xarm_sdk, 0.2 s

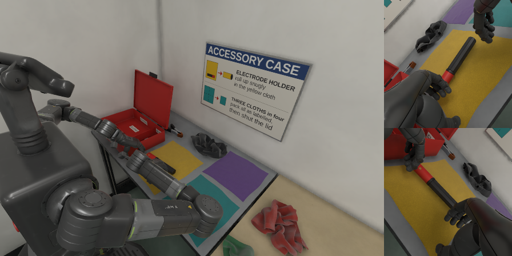R 353 -22 865, 0 0 -100, 96 28 0, 46, tips 15 16 124, 21 77 126, 4 78 125, -13 78 122, -28 80 110. L 369 163 863, 0 0 -100, -92 40 0, 47, tips 15 -16 124, 21 -77 125, 4 -77 125, -12 -78 122, -28 -80 110. Base. Camera -5 -537 1559, 64 54 -55, 67 -74 5
right.set_servo_cartesian([352.9, -21.5, 865.3, 179.9, 0.0, 106.3])
right.set_gripper_position(409)
right.move_thumb(14.9, 16.3, 124.4)
right.move_index(21.2, 77.4, 125.7)
right.move_middle(4.1, 77.6, 125.3)
right.move_ring(-12.5, 78.2, 121.7)
right.move_little(-27.7, 80.3, 109.6)
left.set_servo_cartesian([368.9, 163.5, 862.9, 179.9, -0.3, -113.7])
left.set_gripper_position(412)
left.move_thumb(15.3, -15.7, 124.2)
left.move_index(20.8, -77.4, 125.1)
left.move_middle(4.2, -77.2, 125.1)
left.move_ring(-12.3, -78.0, 121.8)
left.move_little(-27.8, -80.0, 109.5)
base.move(0.0, 0.0, 0.0)

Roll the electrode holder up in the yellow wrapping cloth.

right.set_servo_cartesian([354.7, -21.6, 852.5, 179.9, 0.0, 106.3])
right.set_gripper_position(411)
right.move_thumb(14.9, 16.3, 124.1)
right.move_index(21.2, 77.9, 125.7)
right.move_middle(4.1, 77.5, 125.3)
right.move_ring(-12.6, 78.7, 121.7)
right.move_little(-27.7, 80.4, 109.6)
left.set_servo_cartesian([370.6, 163.4, 849.9, 180.0, -0.3, -113.6])
left.set_gripper_position(410)
left.move_thumb(15.2, -15.4, 124.2)
left.move_index(20.8, -77.2, 125.1)
left.move_middle(4.2, -77.1, 125.1)
left.move_ring(-12.3, -77.8, 121.8)
left.move_little(-27.7, -79.9, 109.5)
base.move(0.2, 0.0, 0.0)
